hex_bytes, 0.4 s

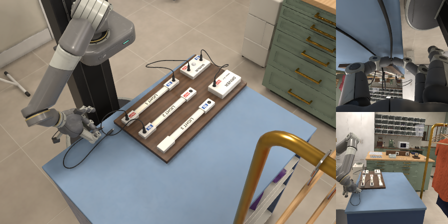R -333 1108 818, 53 79 31, -51 0 86, 4, tips 0 -16 158, 30 101 174, 0 11 161, -30 94 176. Base. Camera 1988, -3 77 63, 100 3 0

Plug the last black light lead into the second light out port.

6A77584277058FC6BFFFF8007AF84D8007C681D80087087A8007E780E800800800
